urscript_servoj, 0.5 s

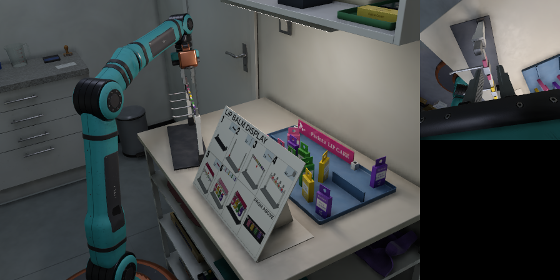R joints -31 8 78 -6 102 145, 622 314 234, -6 -17 -98, 91 -41 1, 25. Base. Camera -135 -1032 809, 46 74 -49, 82 -56 -8
servoj([-0.5483, 0.1383, 1.3608, -0.1120, 1.7776, 2.5309])
rq_move(197)
set_base([0.000, 0.000, 0.0000])

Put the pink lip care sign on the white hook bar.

servoj([-0.4088, 0.2239, 1.2634, -0.1979, 1.8024, 2.2836])
